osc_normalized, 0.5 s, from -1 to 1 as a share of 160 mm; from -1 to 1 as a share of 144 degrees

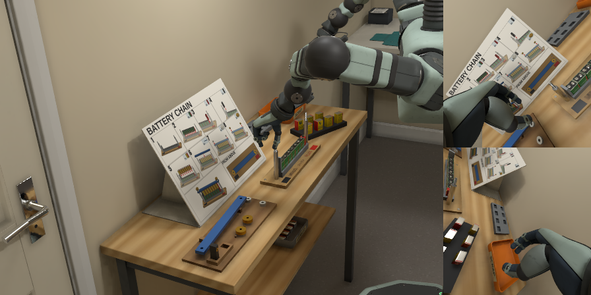R 412 -425 995, 1 -1 -100, 94 34 0, 28, tips 12 19 104, 20 60 106, 6 60 105, -9 34 56. L 470 126 961, 0 -2 -100, -97 26 0, 16, tips 13 -19 105, 13 -60 106, 5 -36 62, -9 -34 55. Base. Camera 204 1479 1623, 26 -86 -43, -97 -25 -7

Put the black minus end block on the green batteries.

[0.000, 0.002, 0.001, 0.000, 0.000, 0.000, 0.28, 0.000, 0.000, 0.000, 0.000, 0.000, 0.000, 0.000, 0.000, 0.000, 0.000, 0.000, 0.000, 0.182, 0.851, -0.060, 0.041, -0.007, 0.001, 0.60, 0.000, 0.000, 0.000, 0.000, 0.000, 0.000, 0.000, 0.000, 0.000, 0.000, 0.000, 0.000, 0.000, 0.000, 0.000]
